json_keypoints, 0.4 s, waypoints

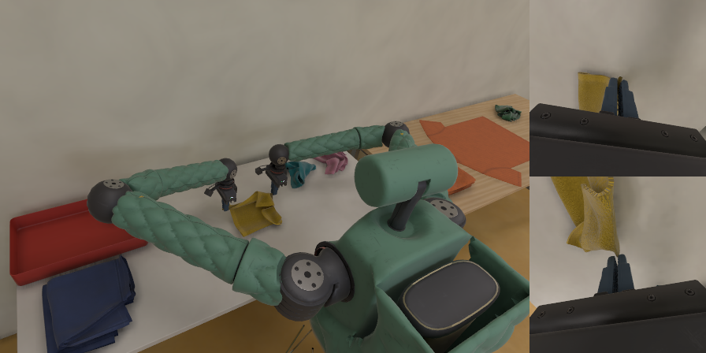R 699 -74 922, 0 0 -100, 100 1 0, 4. L 696 167 921, 0 0 -100, 100 1 0, 4. Base. Camera -257 600 1990, 64 -41 -65, -48 -88 9
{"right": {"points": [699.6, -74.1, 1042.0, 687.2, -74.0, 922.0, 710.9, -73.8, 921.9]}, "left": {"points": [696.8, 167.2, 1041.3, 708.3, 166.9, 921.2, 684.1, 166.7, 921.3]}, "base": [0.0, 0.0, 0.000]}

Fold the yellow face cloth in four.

{"right": {"points": [747.7, -74.2, 1002.9, 735.0, -74.5, 882.9, 760.8, -74.3, 882.9]}, "left": {"points": [745.1, 168.3, 1002.9, 755.1, 168.3, 883.0, 735.1, 168.1, 882.9]}, "base": [0.1, 0.0, 0.000]}
